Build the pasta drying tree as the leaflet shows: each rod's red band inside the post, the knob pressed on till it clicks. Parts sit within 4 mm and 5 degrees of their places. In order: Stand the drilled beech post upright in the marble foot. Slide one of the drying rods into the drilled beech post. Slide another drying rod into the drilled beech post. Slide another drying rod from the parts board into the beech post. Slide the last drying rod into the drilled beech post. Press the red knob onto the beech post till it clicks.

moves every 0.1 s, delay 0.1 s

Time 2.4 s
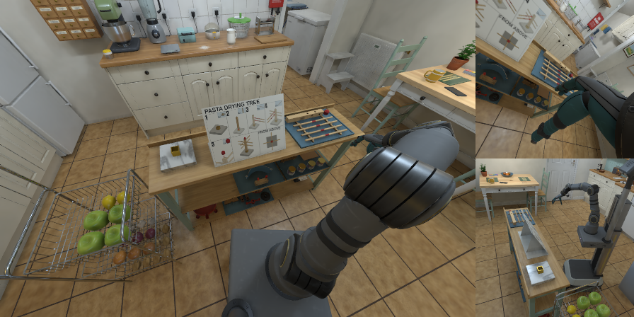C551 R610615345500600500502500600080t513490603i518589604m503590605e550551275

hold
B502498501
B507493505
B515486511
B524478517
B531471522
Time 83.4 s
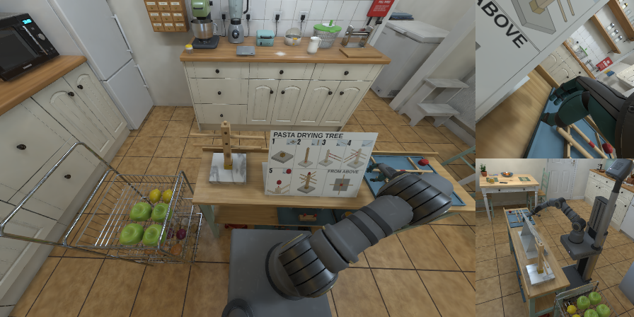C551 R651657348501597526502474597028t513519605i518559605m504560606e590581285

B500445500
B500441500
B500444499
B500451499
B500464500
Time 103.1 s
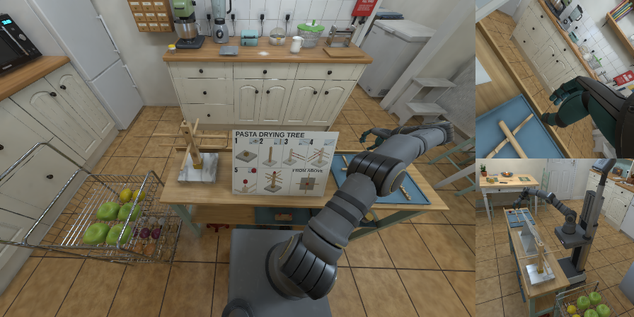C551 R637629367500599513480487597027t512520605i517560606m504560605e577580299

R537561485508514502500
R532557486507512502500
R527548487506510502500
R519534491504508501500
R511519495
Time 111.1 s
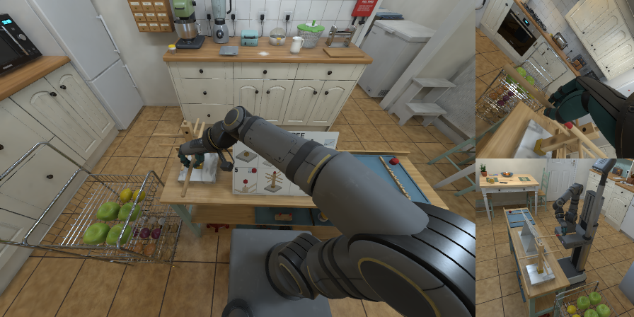C551 R458601316473596505404472507006t513529604i518548606m504549605e542548254

R463518477501496514500
R475513497501496512500t503515495i498489495m500496499
R487507508501497509500
hold
hold
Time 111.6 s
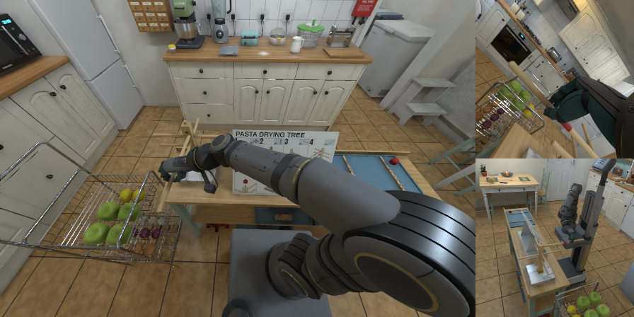C551 R446606312459591505409459502006t514530604i516548605m504549605e540547257

hold
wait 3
R502499501
Rt501514495
hold
R502500501
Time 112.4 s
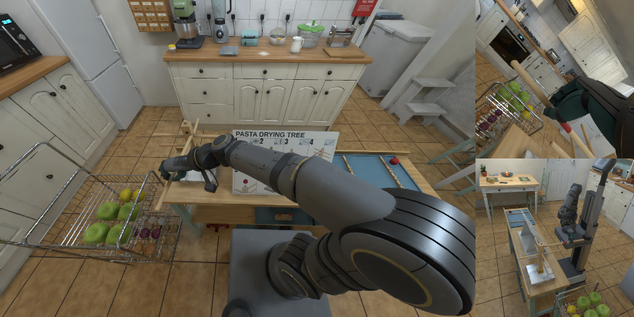C551 R447606312458591505409458501006t514530604i516548605m504548605e539547258

hold
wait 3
R501499502501498500500
R501499504502495500500t500514495
R501498505503494500500
R501498505503493500500
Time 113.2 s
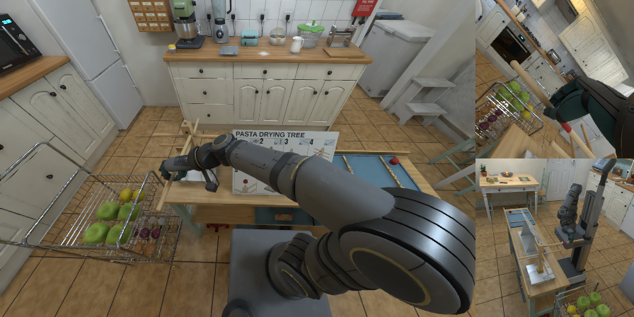C551 R447606312458591505409458500006t514530604i516548605m504549605e539547258

R501499506
R501499507
R501499508
R501500507
R501500508
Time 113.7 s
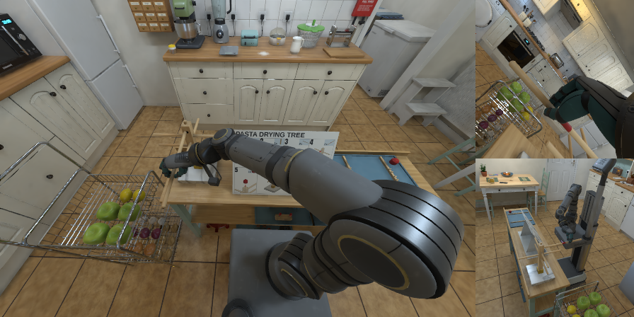C551 R447605315458591505409458493006t513530604i516548605m504549605e537547261

R501500508
R501499506
hold
R501500501
R501500500
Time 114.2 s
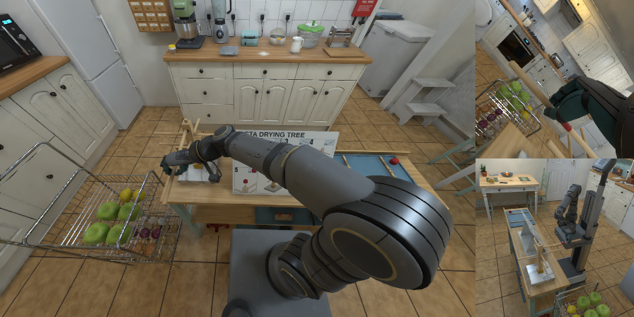C551 R447605317458591505409458493006t513530604i516548605m504549605e536547262

Rt499514495i501489496
hold
hold
hold
R500499494499502500500
R500499489499503500500
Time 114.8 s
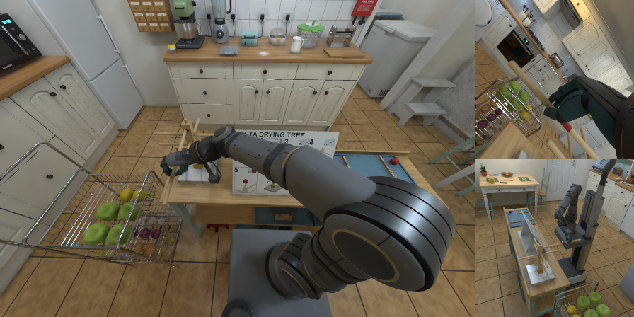C551 R447605316458590505409458493006t513530604i518548606m504549605e536547261

R500498488499503500500
Rt501513495m500495497
hold
hold
hold
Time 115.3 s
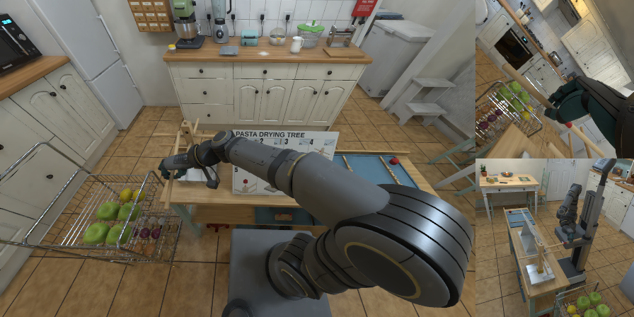C551 R447605313458591506409458496006t512529604i518548605m503550605e538547259

R501500501499502500500
R501500501497505500500
R501501502496508500500
R500501502496510501500
R501500503497509501500
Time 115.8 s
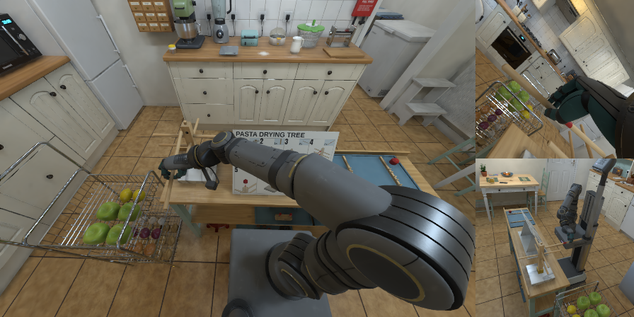C551 R447605313458591505409458501006t512529604i518547605m503550605e539547258

R501500504
R501499506499503500500
R501500508t503514496
R501499509
R501499508
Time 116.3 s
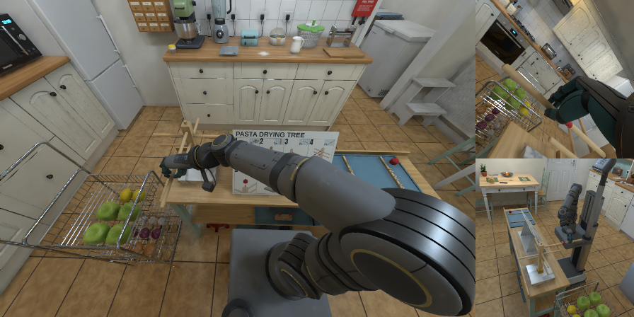C551 R446606315458591506410458510007t512529604i518547605m503549605e539547258

R501499507
hold
hold
hold
hold
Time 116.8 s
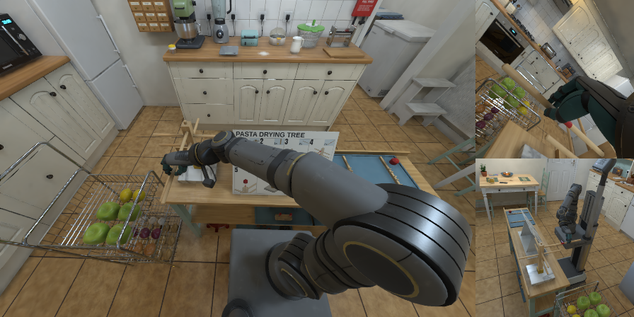C551 R446605317458591506410458510007t513529604i518547605m503549605e538547259

R501500511500500499500
R502500521
R502500531500500498500
R502499535
R502499536500500498500
R502499536500500498500
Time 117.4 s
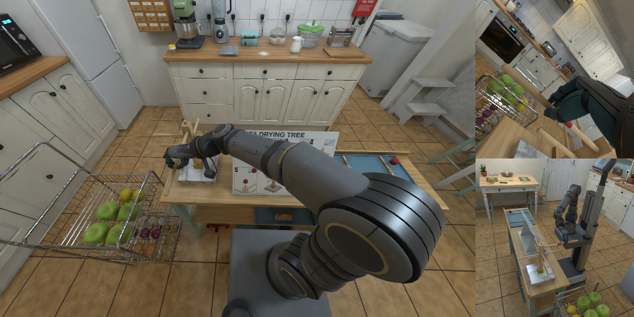C551 R447605325460592506409460509007t513529604i518547605m503549605e534548264

R502500536500500498500
R501500535500500498500
R502499536500500498500
R502499536500500498500
R502499536500500498500
